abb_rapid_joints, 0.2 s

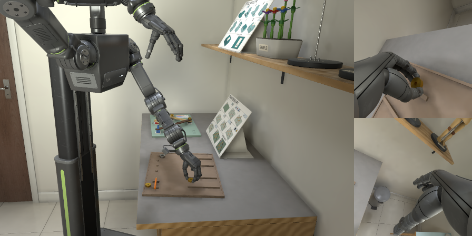R joints -1 122 23 116 -74 62 -140, 453 -307 581, 0 0 -100, 100 0 0, 81, tips 13 -10 103, 18 89 104, 3 90 105, -11 90 102, -24 88 86. L joints 31 1 -64 69 -1 -58 53, 503 -75 61, 0 0 -100, -97 23 0, 17, tips 13 -23 104, 20 -53 106, 6 -54 105, -8 -34 50, -18 -34 45. Torso joints 916. Base. Camera 728 -1093 657, -27 92 -30, 96 29 3
T_ROB_R: MoveAbsJ [-1.4,122.5,23.2,116.5,-74.4,62.2,-140.3], vmax, fine, tool0;
T_ROB_R: g_MoveTo 80.6;
T_ROB_R: Set_thumb [12.6,-10.4,103.3];
T_ROB_R: Set_index [17.7,89.0,104.3];
T_ROB_R: Set_middle [3.3,89.6,105.3];
T_ROB_R: Set_ring [-10.5,89.9,102.2];
T_ROB_R: Set_little [-23.7,87.8,85.8];
T_ROB_L: MoveAbsJ [30.7,1.3,-63.6,68.6,-1.4,-57.6,53.3], vmax, fine, tool0;
T_ROB_L: g_MoveTo 17.1;
T_ROB_L: Set_thumb [12.8,-23.4,104.1];
T_ROB_L: Set_index [19.6,-52.6,105.6];
T_ROB_L: Set_middle [5.6,-53.5,105.3];
T_ROB_L: Set_ring [-8.2,-33.5,50.1];
T_ROB_L: Set_little [-18.0,-33.8,44.6];
Set_torso [916.4];
Set_base [0.0,0.0,0.0];

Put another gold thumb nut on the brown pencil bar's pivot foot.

T_ROB_L: MoveAbsJ [30.7,1.2,-63.5,68.7,-1.3,-57.9,53.2], vmax, fine, tool0;
T_ROB_L: g_MoveTo 2.7;
T_ROB_L: Set_thumb [13.8,-37.3,100.3];
T_ROB_L: Set_index [18.7,-45.3,103.3];
T_ROB_L: Set_middle [5.2,-46.0,102.3];
T_ROB_L: Set_ring [-8.2,-34.0,48.5];
T_ROB_L: Set_little [-18.0,-34.6,43.6];
Set_base [-0.1,0.2,0.0];
